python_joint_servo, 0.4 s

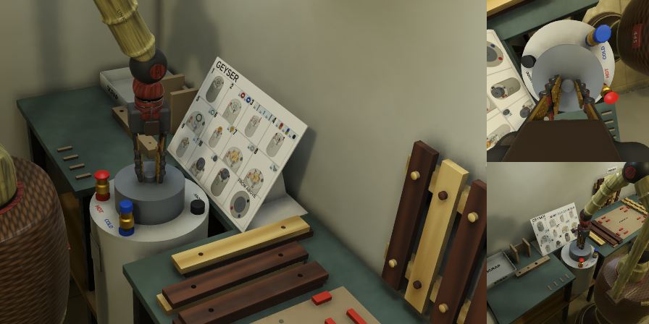R joints -9 -2 43 113 -1 26 110, 419 64 114, 0 -1 -100, -98 17 0, 30. Torso joints 265. Base. Camera 5 -1181 986, 40 75 -54, 90 -43 7
arm.servo_j([-0.165, -0.042, 0.746, 1.973, -0.013, 0.461, 1.923])
arm.gripper.move(0.030)
torso.move(0.265)
base.move(0.000, 0.000, 0.000)

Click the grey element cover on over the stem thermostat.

arm.servo_j([-0.167, -0.040, 0.745, 1.970, -0.014, 0.464, 1.927])
arm.gripper.move(0.045)
